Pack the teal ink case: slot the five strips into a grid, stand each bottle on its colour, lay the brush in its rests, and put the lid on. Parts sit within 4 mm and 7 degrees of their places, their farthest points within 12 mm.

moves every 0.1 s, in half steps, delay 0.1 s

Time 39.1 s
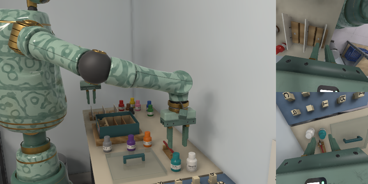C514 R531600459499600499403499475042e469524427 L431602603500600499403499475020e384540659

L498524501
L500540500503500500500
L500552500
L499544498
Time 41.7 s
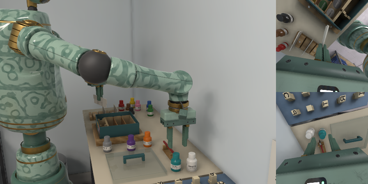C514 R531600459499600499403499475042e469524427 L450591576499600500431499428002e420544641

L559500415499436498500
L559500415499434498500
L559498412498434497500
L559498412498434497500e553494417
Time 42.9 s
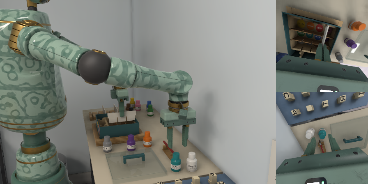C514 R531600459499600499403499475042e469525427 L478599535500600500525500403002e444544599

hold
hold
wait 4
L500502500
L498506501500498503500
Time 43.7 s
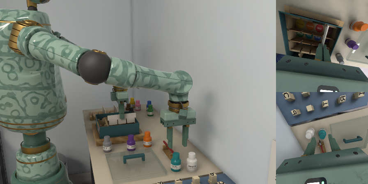C514 R531600459499600499403499475042e469524427 L478600535500600500525500403002e443545599

L497508500
L499508498
L500510500
L498510501
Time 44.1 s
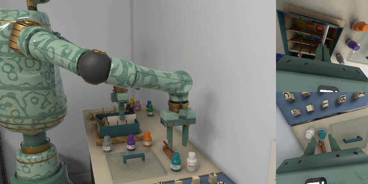C514 R531600459499600499403499475042e469525427 L478602535499600500526500403002e443546599

L497510500
L497510500
L498510501
L500510500
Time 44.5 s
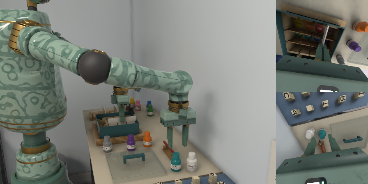C514 R531600459499600499403499475042e469524427 L478604535499600500525500403002e442547599

L500512500
L498512501
L498512501
L500512500
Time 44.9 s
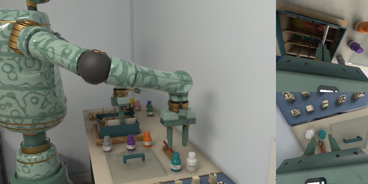C514 R531600459499600499403499475042e469525427 L478606535499600499526500403002e442548598

L500512500
L500512500
L500512500
L500512500
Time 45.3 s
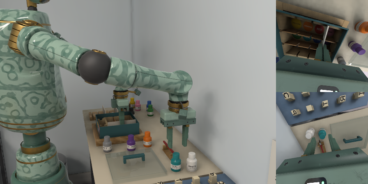C514 R531600459499600499403499475042e469525427 L478609535499600500526500403002e441549598

L500512500
L498512501
L498512501
L500512500
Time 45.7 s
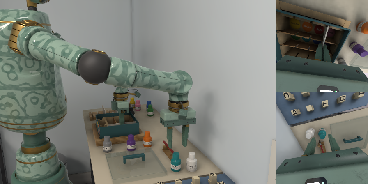C514 R531600459499600499403499475042e469524427 L477611535499600499526500403002e440551597

L500512500
L500512500
L498510501
hold
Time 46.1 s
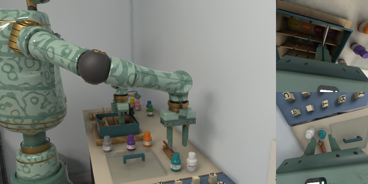C514 R531600459499600499403499475042e469525427 L478613535499600499526500403002e440551597

hold
hold
L500498500
hold
hold
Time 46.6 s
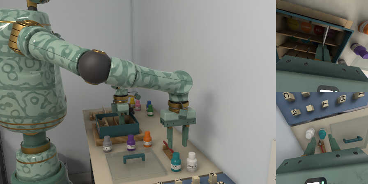C514 R531600459499600499403499475042e469525427 L478613535499600499526500403002e440551597

L498500501
L498500501500500500510
hold
hold
L500500500
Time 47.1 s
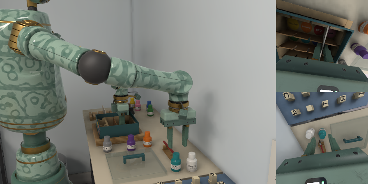C514 R531600459499600499403499475042e469524427 L478614535499600500526500403012e440551597

hold
L500500500
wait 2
L498488501
L498470501
L500440503
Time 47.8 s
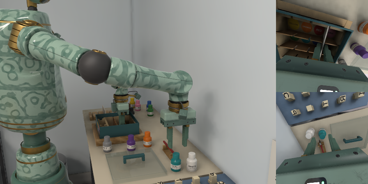C514 R531600459499600499403499475042e469525427 L478611535499600499525500403012e441550598

L496412505
L485424534500516500500
L470460570500540500508
L462486592500556500500
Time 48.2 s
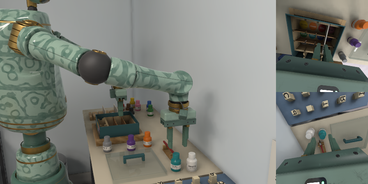C514 R531600458499600499403499475042e469525427 L475596543500600499512499401017e442544608

L458496597500562500500
L459500594501564502500e448512587
L459502594501564502500e443512581
L458502597501566502500e436506581
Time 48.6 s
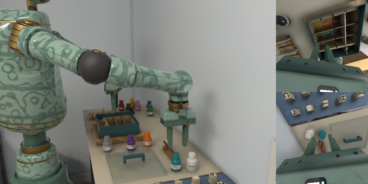C514 R531600459499600499403499475042e469525427 L466596563500600499465499406020e432545628

L458500597501566502500e432500576
L460500596501564502500
L460502596500564500500
L459502594500564500500
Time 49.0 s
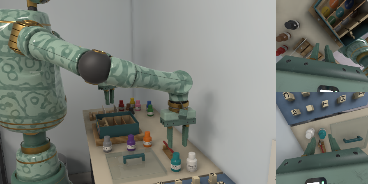C514 R531600459499600499403499475042e469525427 L457596584500600498425499434020e415545644

L459500594503562500500
L461504590503556500500
L464514585500548500500
L475524559500530500500
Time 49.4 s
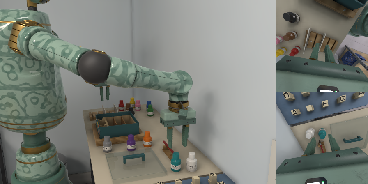C514 R531600459499600499403499475042e469525427 L448598606500600498404499472020e397540656

L487530530501512502500
L494524509
hold
hold
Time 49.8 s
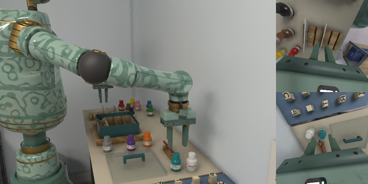C514 R531600459499600499403499475042e469525427 L447602608499600499403499475020e394541656

hold
L500500500
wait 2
L500510500
L500524500e494518492
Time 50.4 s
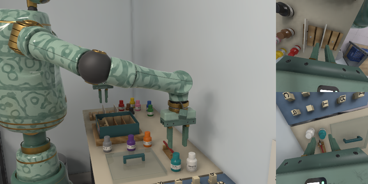C514 R531600459499600499403499475042e469525427 L448602608499600499403499475020e394541656

L500540500500500497500
L500550500
L499544498
L497530500
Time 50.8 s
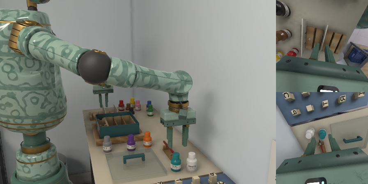C514 R531600459499600499403499475042e469525427 L448613608500600499403500475020e392546654

L498514501
hold
hold
L500500500500500500480
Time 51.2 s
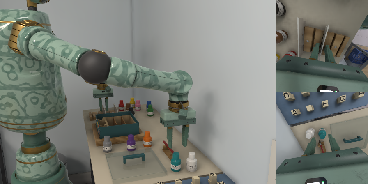C514 R531600459499600499403499475042e469525427 L448614608500600499403500475020e392547653

hold
hold
hold
hold
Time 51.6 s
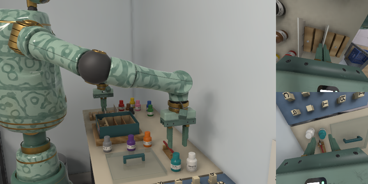C514 R531600459499600499403499475042e469525427 L448615608500600499403500475002e392547653

hold
L500482500
L499462498
L500434497
L504412492500498500500
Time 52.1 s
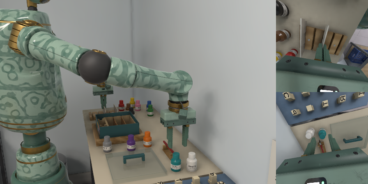C514 R531600459499600499403499475042e469525427 L448606608501600499403500475002e393543655

L515412466501488502500
L526426438500476503500
L533456425498458501500
L535482421500442500500
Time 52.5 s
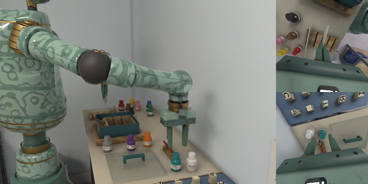C514 R531600459499600499403499475042e469524427 L453591596500600499410500457002e406540652

L533496422500436500500
L535500421499436498500
L534500419499436498500
L534498419499434498500
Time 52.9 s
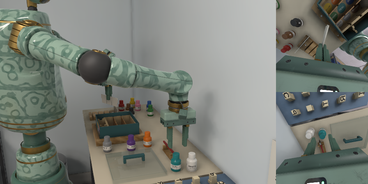C514 R531600459499600499403499475042e469525427 L460591579500600500440500420002e423541641

L535498421499436498500e558502438
L535498421497436500500e555502433
L533498422497436500500e552496433
L533498422499436498500e548492431
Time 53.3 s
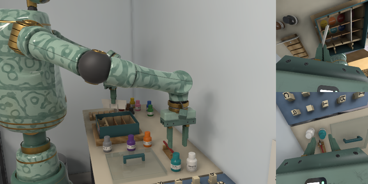C514 R531600459499600499403499475042e469525427 L468591562500600500485500401002e436540626

L532500423500436500500e542492430
L531504429499442498500
L520522450499464498500
L511538472
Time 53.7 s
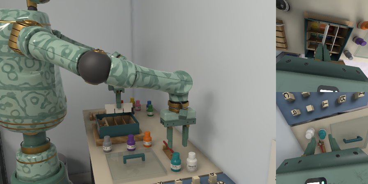C514 R531600459499600499403499475042e469524427 L475594546500600500525500403002e443539612

L504540489
L500532497
L498518501
hold
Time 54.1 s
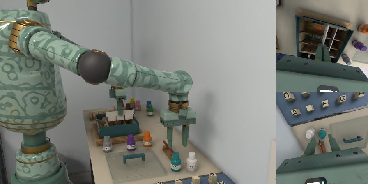C514 R531600459499600499403499475042e469524427 L475600545500600500525500403002e442544610

hold
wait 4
L499500498
L497504500
L497508500498500501500
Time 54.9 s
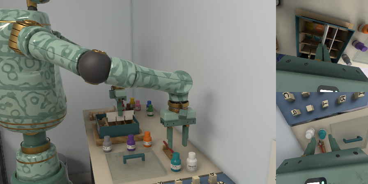C514 R531600459499600499403499475042e469524427 L475601545500600500525500403002e441544610

L497510500
L497510500
L500510500
L500510500
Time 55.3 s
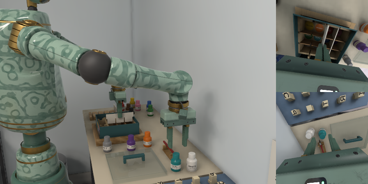C514 R531600459499600499403499475042e469524427 L475603545499600499525499403002e441545610

L500510500
L498510501
L498512501
L500512500
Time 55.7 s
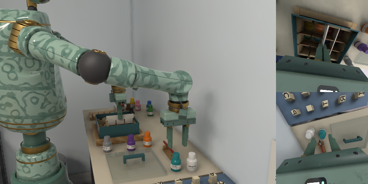C514 R531600459499600499403499475042e469524427 L475605545500600499525499403002e440546609

L497512500
L497512500
L497512500
L498512501501498502500
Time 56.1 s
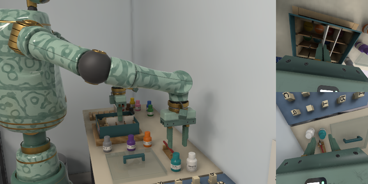C514 R531600459499600499403499475042e469524427 L475607545500600499525499403002e439548609

L498512501
L500514500500500500500
L500514500
L500498500
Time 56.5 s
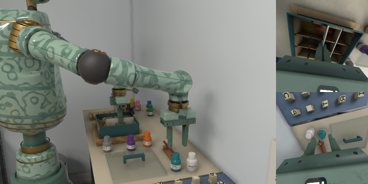C514 R531600459499600499403499475042e469524427 L475608545498600499525499403002e439548608

hold
hold
hold
hold
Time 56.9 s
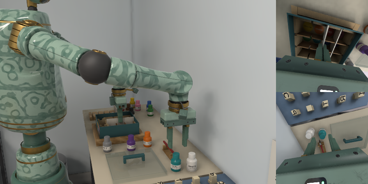C514 R531600459499600499403499475042e469524427 L475608545500600499525500403002e439548609

hold
L497498500
L497496500
hold
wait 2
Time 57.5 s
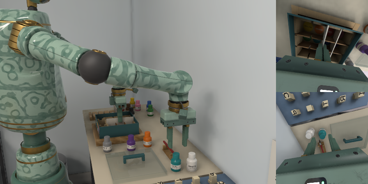C514 R531600459499600499403499475042e469524427 L475608545499600499525500403002e439548609

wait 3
L498502501
L498506501
L498510501
L497514500
L497516500
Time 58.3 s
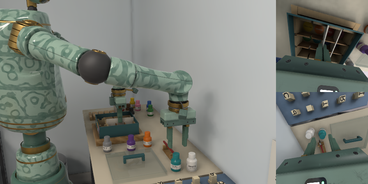C514 R531600459499600499403499475042e469524427 L475608545499600499525499403002e439548608

L500500500
hold
hold
L497498500
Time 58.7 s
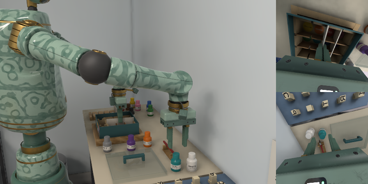C514 R531600459499600499403499475042e469525427 L475609545500600499525500403002e439548608

hold
hold
L497500500
L497502500
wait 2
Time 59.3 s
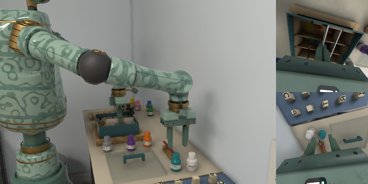C514 R531600459499600499403499475042e469524427 L475608545500600499525500403002e439548609

hold
L498498501
L498496501
hold
L500496500
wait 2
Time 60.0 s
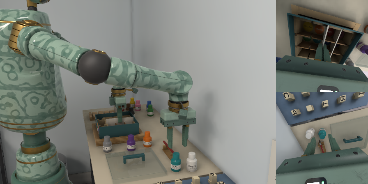C514 R531600459499600499403499475042e469524427 L475608545499600499525500403002e439548609

hold
hold
L499502498
L499504498
L497508500
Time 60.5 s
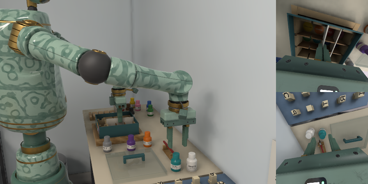C514 R531600459499600499403499475042e469524427 L475608545499600500525500403002e439548608

L497512500
L499514498
L500500500500500500500
hold
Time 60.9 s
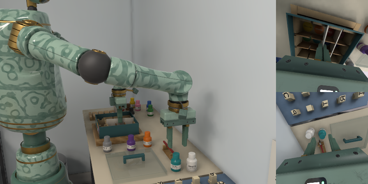C514 R531600459499600499403499475042e469525427 L475609545499600499525500403002e439548608

L499498498
L497498500
hold
hold
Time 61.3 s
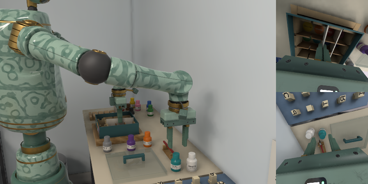C514 R531600459499600499403499475042e469524427 L475609545499600499525500403002e439548608

L497500500502500499500
L497502500
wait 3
L499498498
L499496498
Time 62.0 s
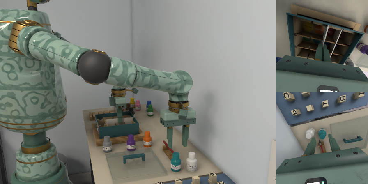C514 R531600459499600499403499475042e469524427 L475609545499600500525500403002e440548608

hold
hold
hold
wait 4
L497496500
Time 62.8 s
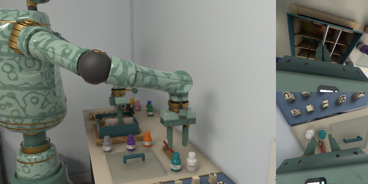C514 R531600459499600499403499475042e469524427 L475608545500600500525500403002e440548608

hold
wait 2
L498500501
L497504500
L497506500498500501500
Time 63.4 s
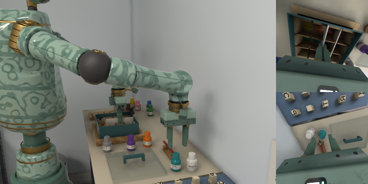C514 R531600459499600499403499475042e469524427 L474608545500600500525500403002e440548608

L497508500
L497512500
L497516500500500500500
L500500500500500500500
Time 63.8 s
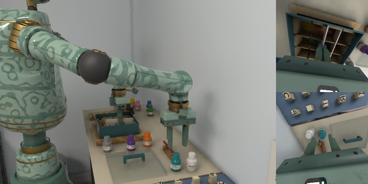C514 R531600459499600499403499475042e469524427 L475609545499600499525500403002e439548608

L497498500
hold
hold
hold
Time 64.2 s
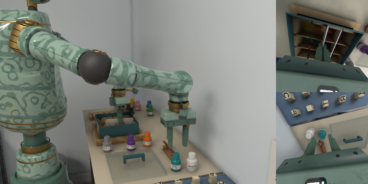C514 R531600459499600499403499475042e469524427 L474609545499600499525500403002e439548608

L497500500500500500500
hold
L497500500500500497500
hold
hold
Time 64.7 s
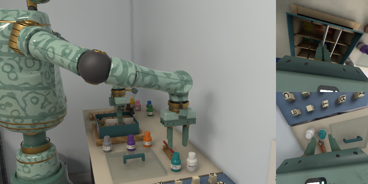C514 R531600459499600499403499475042e469524427 L474609545500600499525499403002e439548609

hold
hold
L497504500
L497508500
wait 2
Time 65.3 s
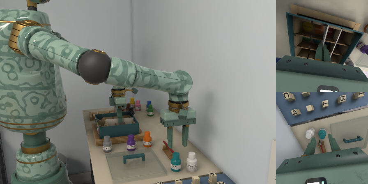C514 R531600459499600499403499475042e469524427 L474609545500600499525499403002e439548608

hold
L496510498
L496514498
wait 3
L494510499
L494504499500500497500
L497502500502500496500
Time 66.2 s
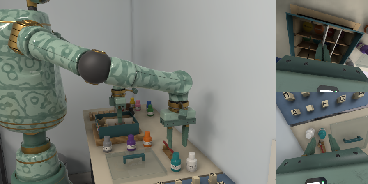C514 R531600459499600499403499475042e469525427 L474609545500600500525499403002e439548609

L497500500502500493500
L497498500
L497498500501500494500
hold
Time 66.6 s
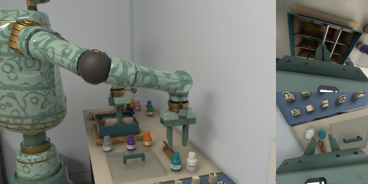C514 R531600459499600499403499475042e469524427 L474608545504600501525500403002e439548609

hold
hold
L498500501
L500498500
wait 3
